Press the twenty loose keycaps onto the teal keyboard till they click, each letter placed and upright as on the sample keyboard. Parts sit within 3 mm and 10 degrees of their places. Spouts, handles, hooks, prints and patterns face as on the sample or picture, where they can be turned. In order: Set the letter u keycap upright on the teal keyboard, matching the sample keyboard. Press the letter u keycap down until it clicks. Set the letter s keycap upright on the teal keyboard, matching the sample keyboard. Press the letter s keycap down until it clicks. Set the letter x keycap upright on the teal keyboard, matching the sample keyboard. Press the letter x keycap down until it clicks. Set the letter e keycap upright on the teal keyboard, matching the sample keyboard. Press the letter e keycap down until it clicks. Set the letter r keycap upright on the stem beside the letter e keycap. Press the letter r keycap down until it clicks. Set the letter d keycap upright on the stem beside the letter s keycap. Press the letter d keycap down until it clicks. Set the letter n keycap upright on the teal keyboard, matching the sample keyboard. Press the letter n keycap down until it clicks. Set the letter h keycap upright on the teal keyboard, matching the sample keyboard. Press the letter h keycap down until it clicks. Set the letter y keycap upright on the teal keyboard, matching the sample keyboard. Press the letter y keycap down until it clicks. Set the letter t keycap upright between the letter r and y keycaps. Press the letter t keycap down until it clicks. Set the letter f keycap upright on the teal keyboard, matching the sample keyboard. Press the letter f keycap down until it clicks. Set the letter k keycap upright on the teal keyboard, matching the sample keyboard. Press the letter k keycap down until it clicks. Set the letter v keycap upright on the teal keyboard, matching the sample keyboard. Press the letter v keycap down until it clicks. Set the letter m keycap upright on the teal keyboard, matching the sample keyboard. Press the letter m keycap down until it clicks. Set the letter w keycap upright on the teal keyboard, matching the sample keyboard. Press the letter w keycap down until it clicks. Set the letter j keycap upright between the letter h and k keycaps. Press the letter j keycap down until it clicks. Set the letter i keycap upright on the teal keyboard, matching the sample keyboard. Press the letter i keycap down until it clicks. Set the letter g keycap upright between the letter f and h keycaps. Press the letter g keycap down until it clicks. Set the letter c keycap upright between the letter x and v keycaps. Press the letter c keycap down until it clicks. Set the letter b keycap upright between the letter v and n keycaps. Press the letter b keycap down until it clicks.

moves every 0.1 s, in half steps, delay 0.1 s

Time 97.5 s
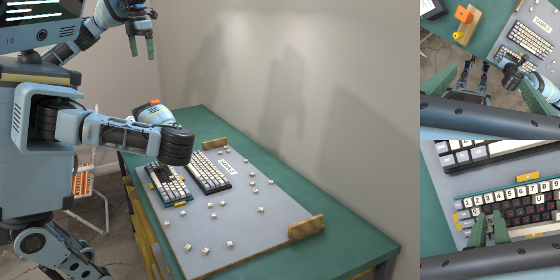C525 R444651514514599507541501409014e470595442 L434553546500600499565499424110e372532576

R501506502
R500502500
hold
hold
R500500500500500500514
hold
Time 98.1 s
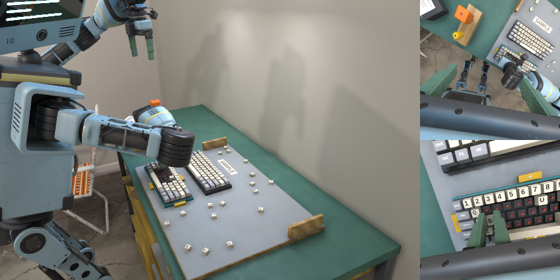C525 R444652514514599508541501409014e470595442 L434553546500600499565499424110e372532576

hold
R498500501
hold
hold
hold
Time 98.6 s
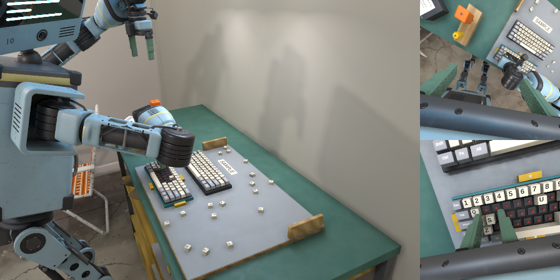C525 R444652514514599508541501409028e470595442 L434553546500600499565499424110e372532577

hold
R498496505503500501500
R496492511503500503500
R490492522509498505500
R487496530511498506500
R491510519
R498524505503500501500
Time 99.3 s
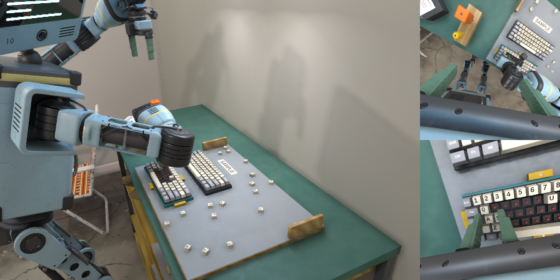C525 R442651519511598513542508409028e470596443 L434553546500600499565499424110e372532576

R501528497
R502538495
R502538495
hold
hold
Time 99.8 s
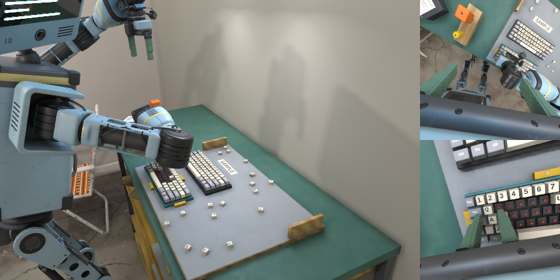C525 R442652519512598515542509410027e470597443 L434553546500600499565499424110e372532577

hold
R502516499e500498496
R502498499501498502500
R514490496501492502500
R533486490503482501500
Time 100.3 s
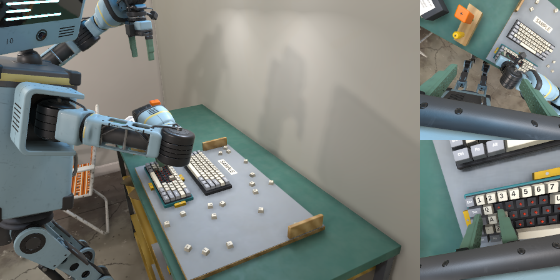C525 R442652519511598514543508410028e470595443 L435553547499600499565499424110e372532577

R555486482500468500500
R576488475497456499500
R593492469497446499500
R601498466497438499500
R604500462499436498500
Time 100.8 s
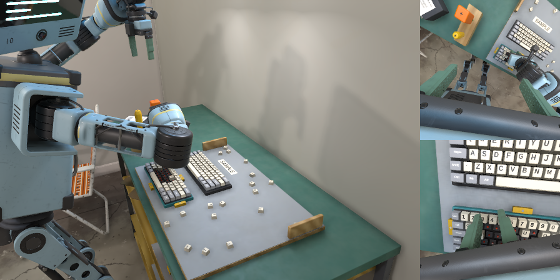C525 R459649514506599516570507429028e470589430 L434553546500600499565499424110e372532576

R605502461499436498500
R605502461498434496500
R605502461498434496500e499486487
R604500462498436496500e502488499
R604500462500436496500e503494507
